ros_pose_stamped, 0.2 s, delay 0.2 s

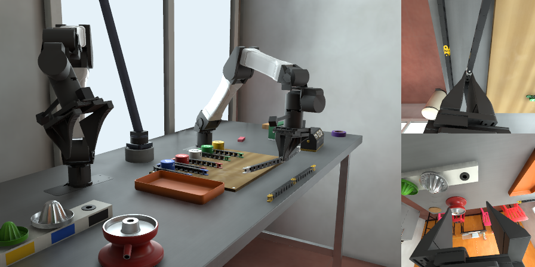R 262 -448 154, 48 7 -87, -16 99 -1, 75. L 485 125 54, 2 -9 -100, -99 14 -4, 9. Camera 1040 -1027 388, -59 78 -20, 80 60 1
right_pose: {position: {x: 0.2620, y: -0.4478, z: 0.1535}, orientation: {x: -0.077, y: 0.965, z: 0.016, w: 0.251}}
right_gripper: {position: 0.0750}
left_pose: {position: {x: 0.4855, y: 0.1249, z: 0.0544}, orientation: {x: 0.653, y: -0.756, z: 0.044, w: 0.022}}
left_gripper: {position: 0.0093}

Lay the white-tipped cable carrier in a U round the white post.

left_pose: {position: {x: 0.4259, y: 0.1210, z: 0.0775}, orientation: {x: 0.348, y: -0.936, z: 0.053, w: 0.023}}
left_gripper: {position: 0.0000}
